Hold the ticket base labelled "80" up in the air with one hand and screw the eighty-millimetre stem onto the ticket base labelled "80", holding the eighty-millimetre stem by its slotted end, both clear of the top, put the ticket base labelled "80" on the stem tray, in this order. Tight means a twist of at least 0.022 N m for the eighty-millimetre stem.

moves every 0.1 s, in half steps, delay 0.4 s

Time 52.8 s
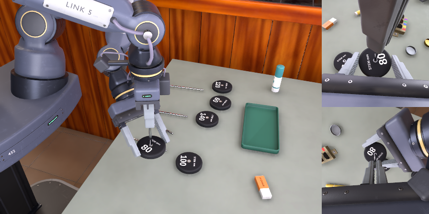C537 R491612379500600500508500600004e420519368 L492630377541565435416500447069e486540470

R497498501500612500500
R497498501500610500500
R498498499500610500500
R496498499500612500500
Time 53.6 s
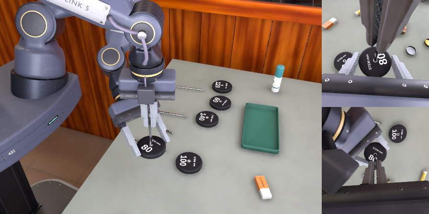C537 R491612379500600500598500482004e420520385 L492630377541565435416500446069e486540470

hold
hold
hold
hold
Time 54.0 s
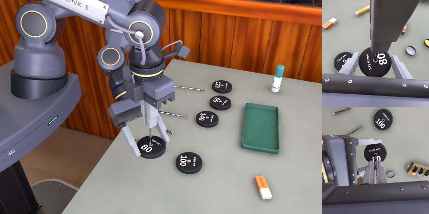C537 R491612379499600500563500423004e420522391 L492630377541565435416500446069e486540471

hold
R496498499500454500500
R496498499500408500500
R496498499501388498500
R497498501501388498500
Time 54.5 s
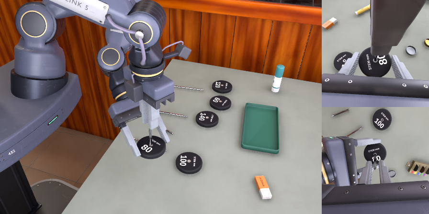C537 R491612379500600500562500422014e420522391 L492630377541565435416500446069e486540470

R497498501500388500500
R498498499500390500500
R496498499500388500500
R496498499500386500500
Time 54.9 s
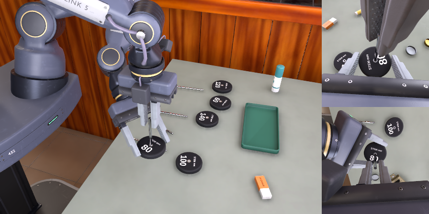C537 R491612379500600500597500476014e419520386 L492630377541565435416500446069e486540470

R498498499500388500500e504500469
R498500499500390500500
R497500501500388500500
R496498499500388500500
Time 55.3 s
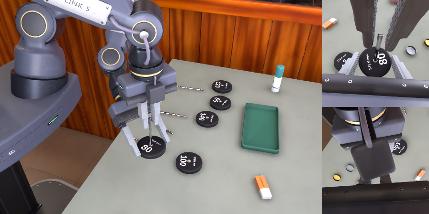C537 R491612379500600500583500556014e420518377 L492630377541565435416500446069e486540471

R496498499500390500500
R496498499500388500500
R497498501500390500500
R497498501500390500500
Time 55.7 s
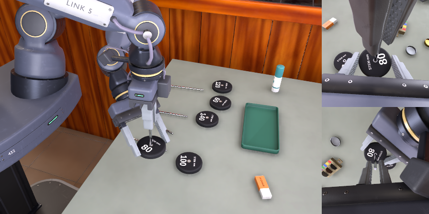C537 R491612379500600500515500599014e420519370 L492630377541565435416500446069e486540471

R498498499500390500500
R498498499500386500500
R496500499500390500500
R496500499500388500500
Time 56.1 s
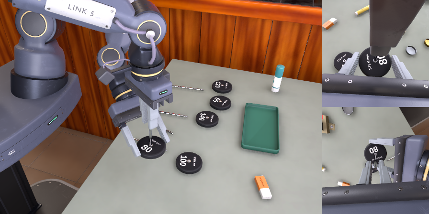C537 R491612379500600500437500578014e421520362 L492630377541565435416500446069e486540471

R496500499500388500500
R498498499500388500500
R497498501500390500500
R497498501502388501500
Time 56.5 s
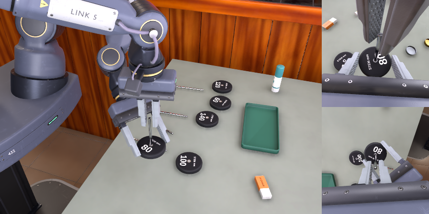C537 R491612379500600500400500505014e422522355 L492630377541565435416500446069e486540471

R496500499500388500500
R498500499500388500500
R497498501500388500500
R498498499500394500500
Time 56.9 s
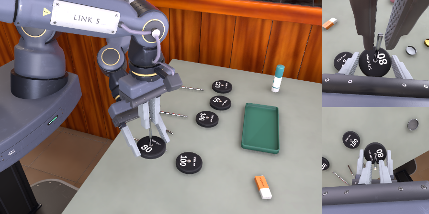C537 R491612379500600500429499429014e424525349 L492630377541565435416500446069e486540471

R496498499501434498500
hold
R497498501500496500500
R498498499500500500485
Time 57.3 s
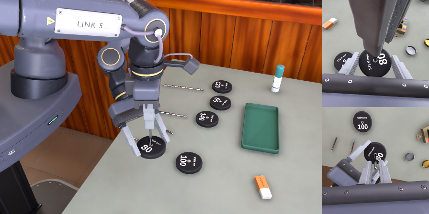C537 R491612379500600499505499400014e425529343 L492630377541565435416500446069e486540471

hold
hold
hold
hold
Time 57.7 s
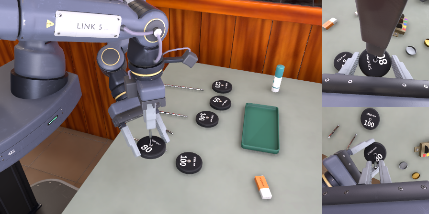C537 R491612379500600500524500403014e426530341 L492630377541565435416500446069e486540471

hold
R498500499500546500500
R498500499500592500500
R497498501500610500500
R497498501500614500500
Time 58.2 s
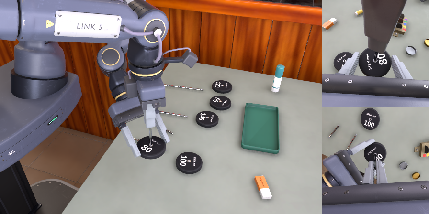C537 R491612379500600500524500403004e425530341 L492630377541565435416500446069e486540471

R496498499500610500500
R498498499500610500500
R498498499500612500500e497484535
R498498499500612500500
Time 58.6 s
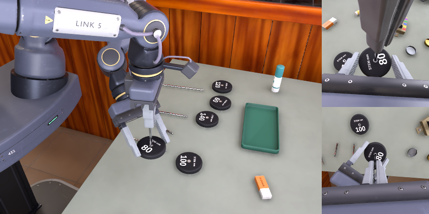C537 R491612379500600500470500405004e425528344 L492630377541565436416500446069e486540470

R496498500500610500500
R496500499500612500500
R498500499499612502500
R498498499499610502500
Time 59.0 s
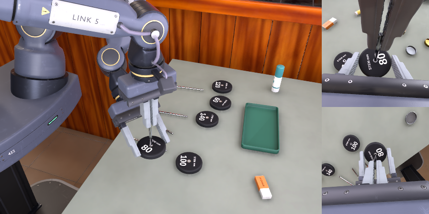C537 R491612379500600501409500459004e423524350 L492630377541565436416500446069e486540470

R498498499498614499500
R496498500498612499500
R496498499500610500500
R496500499500612500500
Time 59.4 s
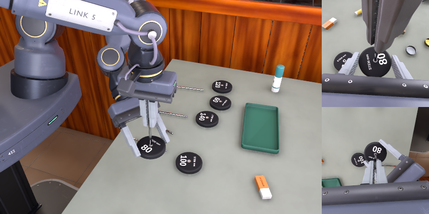C537 R491612379500600501408499539004e422521357 L492630377541565436416500446069e486540470

R498500499500610500500
R498498499500610500500
R498498499500612500500
R496498499498612499500
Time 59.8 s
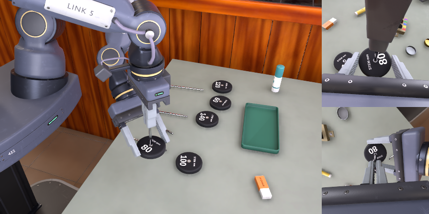C537 R491612379500600500468500595004e421519364 L492630377541565435415500447069e486540471

R496498499498612499500
R496498500500612500500e499504545
R498500499500610500500
R498498499498612499500
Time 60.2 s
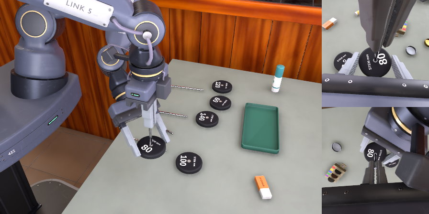C537 R491612379500600500548500588004e420518371 L492630377541565436416500446069e486540470

R496498499498612499500
R496498499500614500500
R498498499500610500500
R498498499498602499510
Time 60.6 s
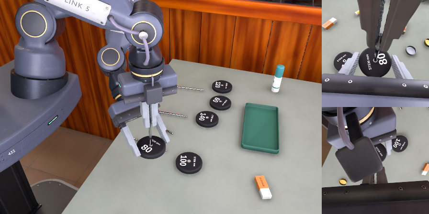C537 R491612379500600500597500523004e420519380 L492630377541565435416500446069e486540470

R498498499498564499500
R496498499498524499500
R496498499
hold
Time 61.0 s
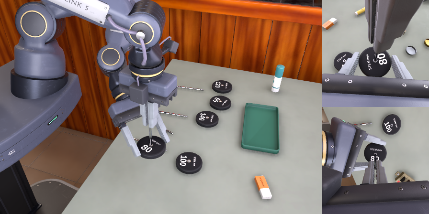C537 R491612379499600500582501443004e420521388 L492630377541565436416500446069e486540470

hold
R498498499500454500500
R498500499500408500500
R496500499500390500500
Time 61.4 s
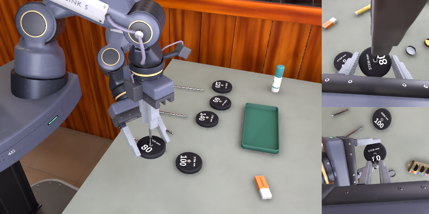C537 R491612379500600500562500422014e419522391 L492630377541565435416500446069e486540470

R496498499500386500500
R498496499502388501500
R498498499502388501500
R498500499500390500500
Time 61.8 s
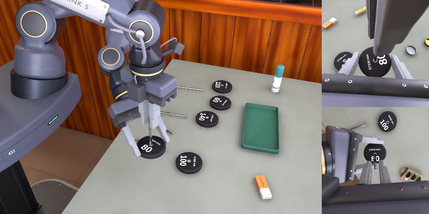C537 R491612379500600499584500446014e419521388 L492630377541565435416500446069e486540470

R496498500500390500500e501498470
R496498500500388500500
R498498499500390500500
R498498499500390500500
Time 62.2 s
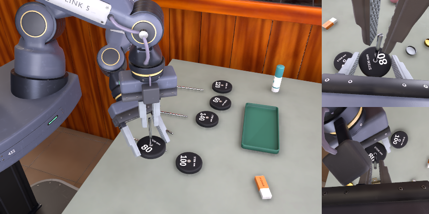C537 R491612379500600500596500528014e420519379 L492630377541565435416500446069e486540471

R498498499500390500500
R496500499500390500500
R496500499502390501500
R496498500502388501500
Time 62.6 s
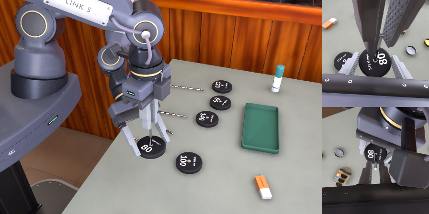C537 R491612379500600500544500590014e420518372 L492630377541565435416500446069e486540471

R498498499500386500500
R498498499500386500500
R497498501500388500500
R496498500501390498500
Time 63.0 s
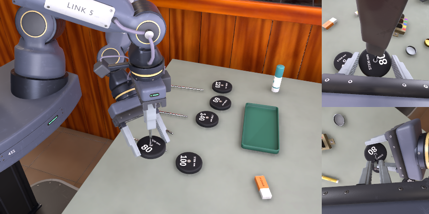C537 R491612379500600500464500593014e421519364 L492630377541565435416500446069e486540471

R496500499501390498500
R498500499500390500500
R498498499500390500500
R498498499500388500500
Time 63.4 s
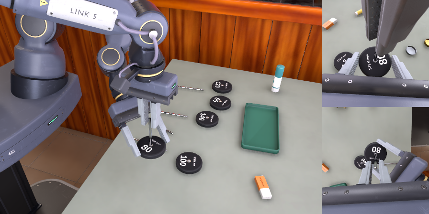C537 R491612379499600500406499535014e422521356 L492630377541565435416500446069e486540471

R496498499500388500500
R497500501500386500500
R497500501500386500500
R498498499500390500500
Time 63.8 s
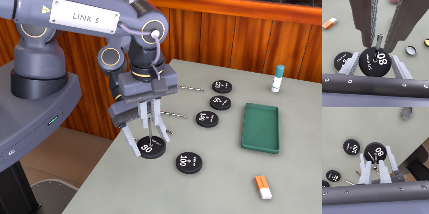C537 R491612379500600500411500455014e424524350 L492630377541565435416500446069e486540471

R496498499501396498500
R498498499501434498500
R498498499500478500500
hold
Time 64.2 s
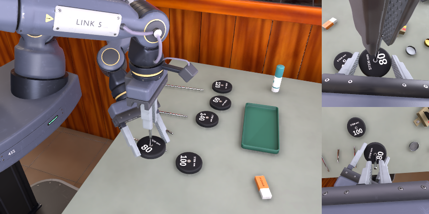C537 R491612379499600500475499403014e425528344 L492630377541565435416500446069e486540471

R496500500500500500485
hold
hold
R498498499
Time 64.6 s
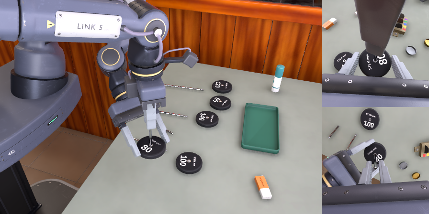C537 R491612379500600500524500403014e426530341 L492630377541565435416500446069e486540471

hold
hold
hold
hold
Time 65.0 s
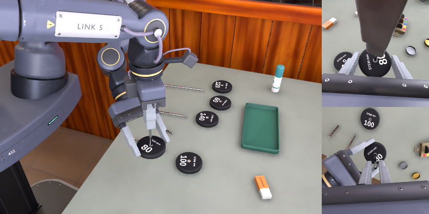C537 R490612379500600500524500403013e426530341 L492630377541565435416500446069e486540471

R498498499500546500500
R498498499500594500500
R498498499500610500500
R498498499500612500500
R498498499498612499500
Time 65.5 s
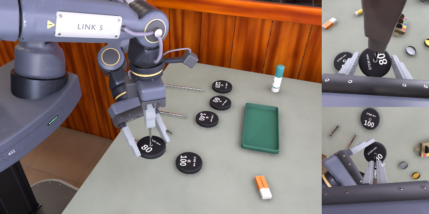C537 R491612379500600500520500402004e426530341 L492630377541565435416500446069e486540471

R498498499498614499500e494480536
R496498499498614499500
R496498499500614500500
R496498499500612500500
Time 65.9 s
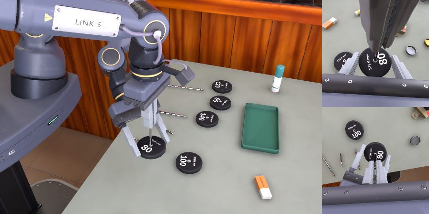C537 R491612379499600501443500418004e425527345 L492630377541565436416500446069e486540470

R498498499498610499500
R498498499498614499500
R498498499500612500500
R496498499500614500500
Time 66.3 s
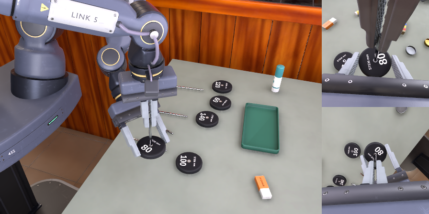C537 R491612379500600501401500488004e423523352 L492630377541565436415500447069e486540470

R496498499500612500500
R496498499500612500500
R498498499500610500500
R498498499500612500500
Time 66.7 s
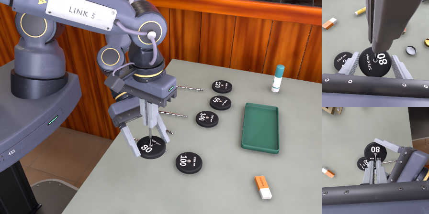C537 R491612379500600501425500566004e422521359 L492630377541565436415500447069e486540470

R498498499498610499500
R496498500498610499500
R496498500500610500500
R496498499500612500500
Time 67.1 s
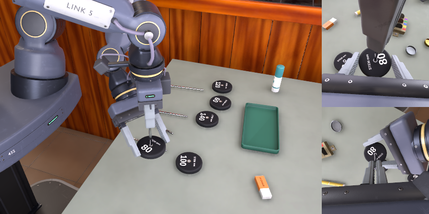C537 R491612379500600501499499600004e421519366 L492630377541565436416500446069e486540470

R498498499500612500500e499504545
R498498499500610500500
R497498501498612499500
R496498499498610499500
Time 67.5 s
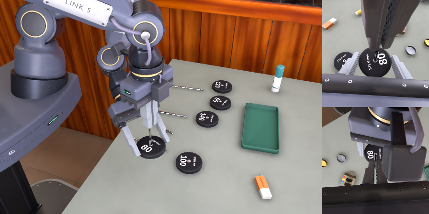C537 R491612379500600500573500568004e420518373 L492630377541564435416500447069e486540471

R496498499500612500500
R498498499500610500500
R498498499498602499510
R498496499498566499500
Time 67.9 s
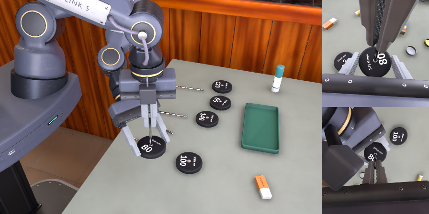C537 R491612379500600500600500491004e420519382 L492630377541564435416500446069e486540471

hold
hold
hold
hold
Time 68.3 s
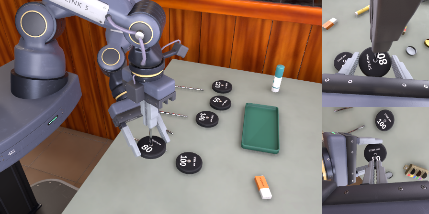C537 R491612379500600500566500425004e420521390 L492630377541564435416500446069e486540471

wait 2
R496500500500454500500
R496500500500408500500
R496498499500390500500
R498498499500388500500
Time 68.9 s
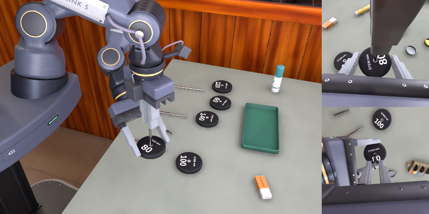C537 R491612379500600500562500422014e420522391 L492630377541565435416500446069e486540470

R498498499500388500500
R498498499500390500500
R496498499502388501500
R496498499502386501500
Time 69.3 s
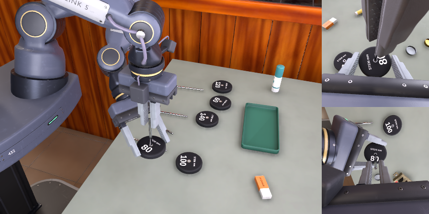C537 R490612379500600499594500466014e419520386 L492630377541565435416500446069e486540470

R498498499500388500500e503500467
R497500501500388500500
R497498501500388500500
R496498499501386498500
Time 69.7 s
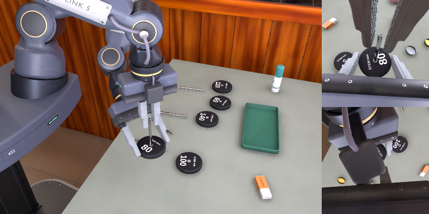C537 R491612379500600500589500546014e420519377 L492630377541565435416500446069e486540471

R496498499500388500500
R496500499500388500500
R498500499500388500500
R498498499500388500500
